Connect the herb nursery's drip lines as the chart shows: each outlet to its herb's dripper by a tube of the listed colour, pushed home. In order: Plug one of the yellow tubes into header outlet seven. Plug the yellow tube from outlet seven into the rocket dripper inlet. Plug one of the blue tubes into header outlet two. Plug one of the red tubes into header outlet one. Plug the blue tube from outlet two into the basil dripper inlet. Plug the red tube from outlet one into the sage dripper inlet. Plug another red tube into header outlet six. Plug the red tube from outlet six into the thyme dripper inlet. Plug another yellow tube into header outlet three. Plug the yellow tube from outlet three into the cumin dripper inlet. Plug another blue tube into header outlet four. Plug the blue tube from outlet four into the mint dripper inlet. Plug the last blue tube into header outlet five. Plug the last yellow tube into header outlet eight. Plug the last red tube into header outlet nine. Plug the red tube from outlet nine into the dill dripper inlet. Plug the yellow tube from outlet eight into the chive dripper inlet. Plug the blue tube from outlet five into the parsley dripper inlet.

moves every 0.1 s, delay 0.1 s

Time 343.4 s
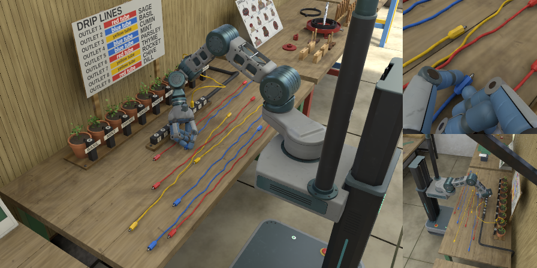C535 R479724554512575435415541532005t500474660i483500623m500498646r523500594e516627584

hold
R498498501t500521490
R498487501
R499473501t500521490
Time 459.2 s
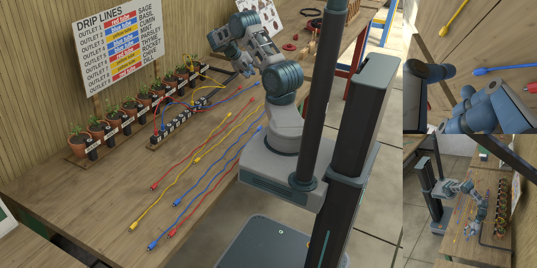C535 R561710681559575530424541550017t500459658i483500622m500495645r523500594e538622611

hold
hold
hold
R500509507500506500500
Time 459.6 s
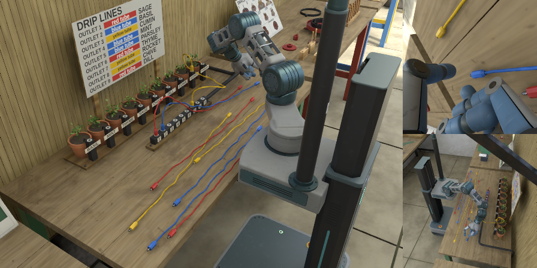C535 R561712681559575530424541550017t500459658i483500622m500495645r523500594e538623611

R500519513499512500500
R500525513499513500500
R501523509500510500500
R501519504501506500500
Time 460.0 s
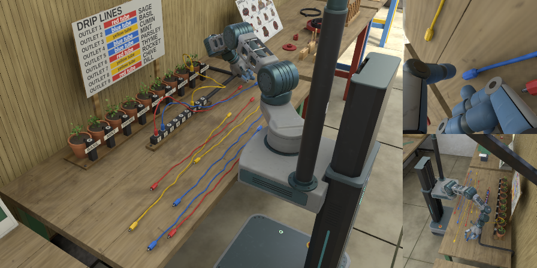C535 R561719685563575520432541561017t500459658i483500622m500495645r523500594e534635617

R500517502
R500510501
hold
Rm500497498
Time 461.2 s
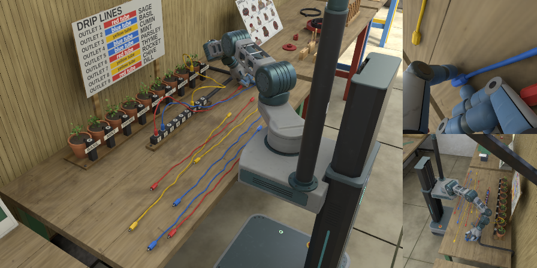C535 R561725686564575518434541563012t500463660i483500622m500494644r523500594e532644619

Rt500515498
Rt500515497m500495496
Rm500495495
Rm500493494
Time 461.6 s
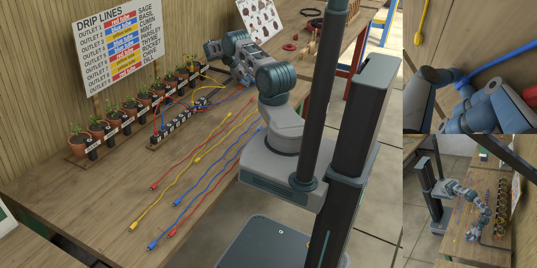C535 R562724686564575518434541563005t500470661i483500622m500494644r523500594e532644619

Rm500492492
Rm500491492
hold
Rm500491492
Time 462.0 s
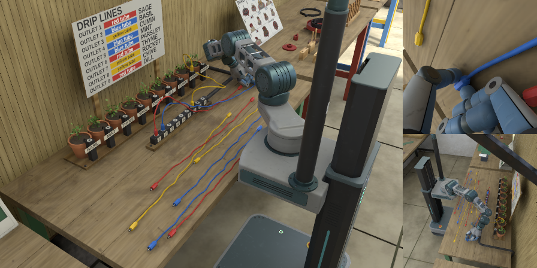C535 R562724686564574518435541563005t500470661i483500622m500494644r523500594e532644619

hold
R498501502m500491493
R498492502
R498480501
R500466500m500491493
R500461500
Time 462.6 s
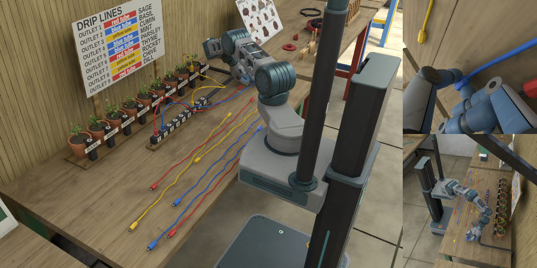C535 R561720686564575518434541563004t500471661i483500622m500495644r523500594e532641619

R500474500m500491492
hold
Rm500490491
R500500500
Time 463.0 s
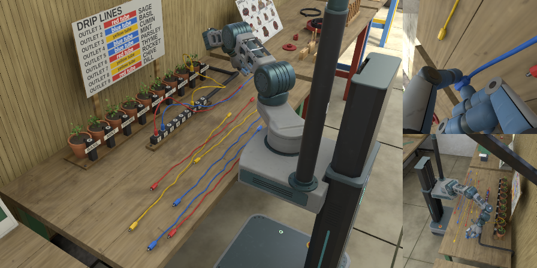C535 R561710686564575518434540563004t500471661i483500622m500495644r523500594e532635617

hold
Rt500519493m500497498
Rt500522491m500495497
Rt500522490m500493495
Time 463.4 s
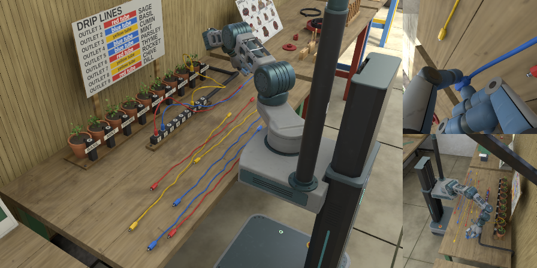C535 R561710686564575518434541563004t500474661i483500622m500496645r523500594e532635617

Rt500521490
Rt500521490
Rt500521490
hold
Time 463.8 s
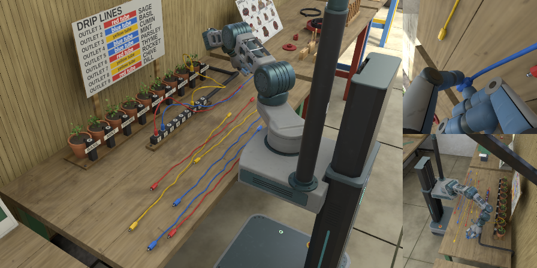C535 R561710686564575518434541563004t500475660i483500623m500498647r523500594e532635617

hold
hold
hold
R504495488500501502500
R508489475500503504500
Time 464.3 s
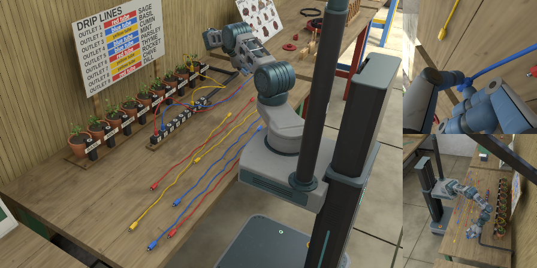C535 R561710686564575518434541563004t500476660i483500623m500498647r523500594e532635617

R514483461500504506500e531451477
R515481454500505508500
R516480449500506508500
R512480447499507508500
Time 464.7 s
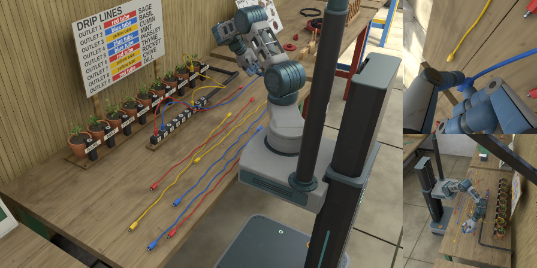C535 R567703669558580516434534567004t500477660i483500623m500499647r523500594e543616608

R505480447499507509500
R501480448499507509500
R494481448499507509500
R486482449499507509500
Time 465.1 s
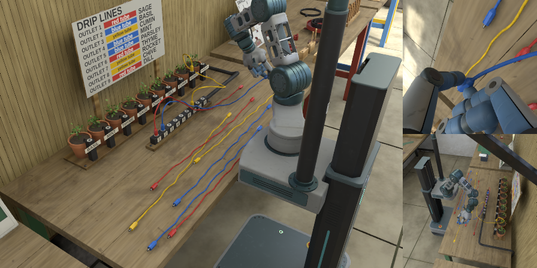C535 R569695647549586512437526573004t500477660i483500623m500500648r523500594e556599591

R479482450499507508500
R475483452499507508500
R472485454499507509500
R470485455499507509500e522493471
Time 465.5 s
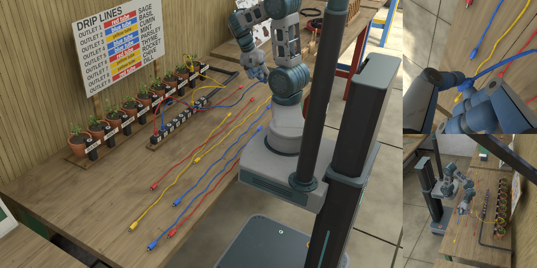C535 R560688626539592508442518579004t500477660i483500623m500500648r523500594e565591574

R468486456499507509500
R466486457499507510500
R462487459499507510500
R461487461499508510500
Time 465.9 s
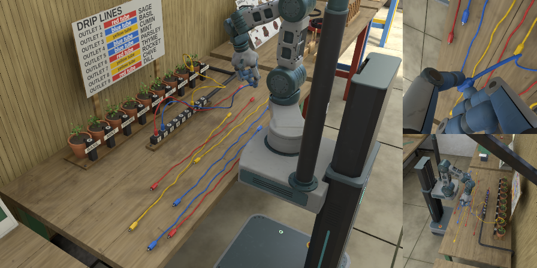C535 R546682608528596505448510585004t500477660i483500623m500500648r523500594e574589562

R459489463499508511500
R458489464499508511500
R457489464499508511500
R456489465500508512500
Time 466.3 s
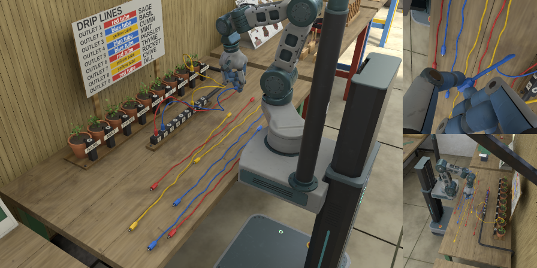C535 R529678592514599504457503590004t500477659i483500623m500500648r523500594e579590556

R456490465500508512500
R457491464499509512500e501504500
R456492464499509513500
R457492464500509514500
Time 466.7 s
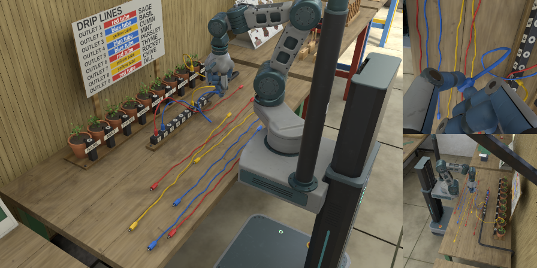C535 R511675577499600504468496595004t500477659i483500623m500500648r523500594e580592555

R456493463500510515500
R456494462500511515500
R457495462500511516500e489503515
R457496462500511516500e482499521
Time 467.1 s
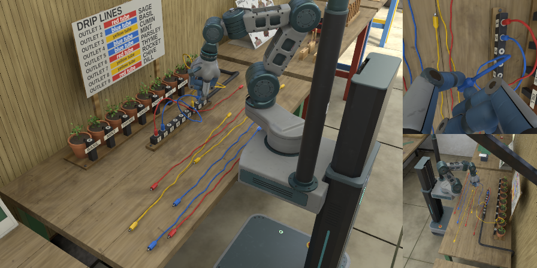C535 R493672562479598506484490598004t500477659i483500623m500500648r523500594e578595557

R457497463500511517500e472494522
R456497464501511517500e463491514
R456497464501512517500e456489502
R455498465501512518500e452489489
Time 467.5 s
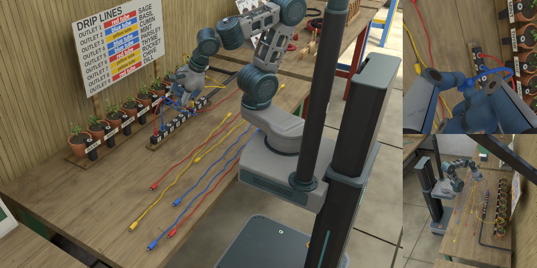C535 R475671547459591512503488599004t500478659i483500623m500500648r523500594e567593564

R453499467501513518500e452491475
R452499468501513519500
R451499469501513519500
R450499471501513519500
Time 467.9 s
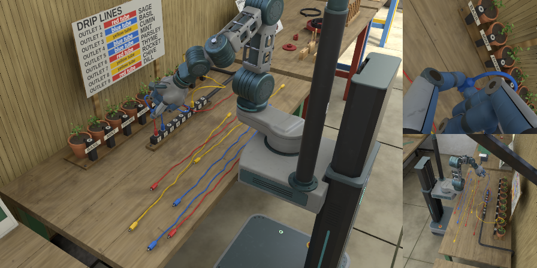C535 R455671533442578523525490596004t500478659i483500623m500500648r523500594e546589555

R449502475502513519500
R448504479502513519500e453514443
R448506487502511517500
R448509497501509514500
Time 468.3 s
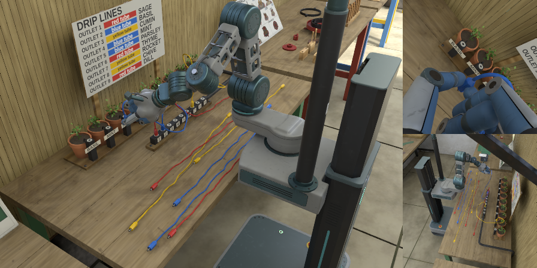C535 R434671524430561536544498590004t500478659i483500623m500500648r523500594e526591533

R449512504501507512500
R451514510501507510500
R455515513501505509500
R458518514501504507500
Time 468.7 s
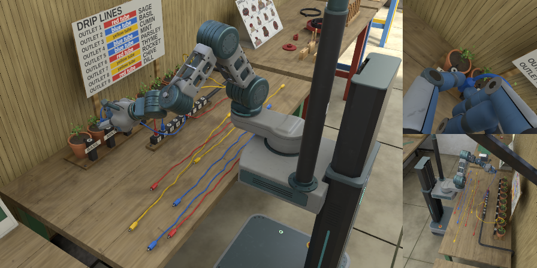C535 R413676526426550545554504584004t500478659i483500623m500500648r523500594e509600519

R467522513501502505500
R476524512500501503500
R484522510
R489518508
